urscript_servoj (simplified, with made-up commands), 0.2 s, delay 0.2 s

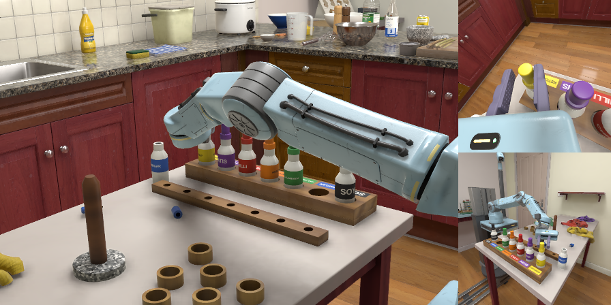R joints -7 72 -38 54 -72 38 -75, 832 -258 137, 48 -84 -24, -87 -50 0, 30. Torso joints 524. Camera -103 737 506, 63 -72 -31, -76 -65 -3
servoj([-0.1155, 1.2530, -0.6716, 0.9480, -1.2610, 0.6620, -1.3124])
rq_move(149)
set_torso([0.524])

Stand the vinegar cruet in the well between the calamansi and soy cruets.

servoj([-0.1796, 1.1681, -0.6634, 1.0492, -1.2634, 0.6505, -1.3354])
